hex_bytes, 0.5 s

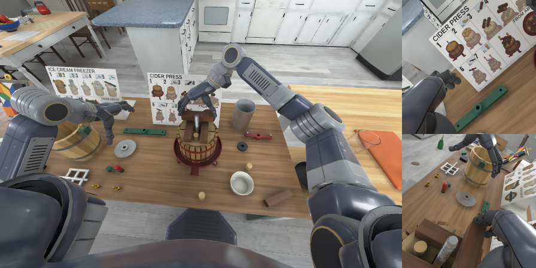R -15 398 379, -2 97 -22, -100 0 8, 96, tips 16 -24 117, 21 117 118, 4 117 121, -13 108 121, -28 104 102. L -301 407 324, 0 100 0, -18 0 -98, 96, tips 15 34 109, 21 -126 109, 4 -128 111, -13 -128 107, -30 -122 87. Base. Head 5 54. Camera 670, 0 81 58, 100 0 0

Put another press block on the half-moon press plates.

80E7FE81D7FA7E881B00080181180C8028027FC80A7FB803800800800800800800800800800800800800000800800800800800800800800800800800800800800800800800800800800
